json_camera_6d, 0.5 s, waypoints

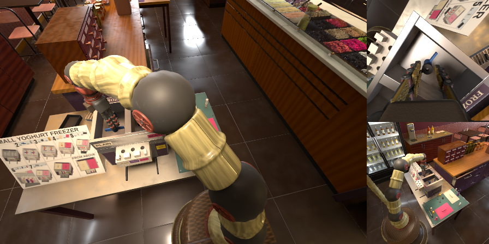R -343 3 746, 0 58 81, -78 -50 36, 36. Base. Camera 887, 0 -58 -81
{"arm": {"position": [-0.343, 0.003, 0.746], "rotation": [-0.622, 0.636, -0.457, -0.783, -0.505, 0.363], "gripper": 0.036}, "base": [0.000, 0.000, 0.000]}

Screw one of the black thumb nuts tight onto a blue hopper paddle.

{"arm": {"position": [-0.344, 0.003, 0.746], "rotation": [0.453, 0.723, -0.521, -0.892, 0.366, -0.267], "gripper": 0.036}, "base": [0.000, 0.000, 0.000]}
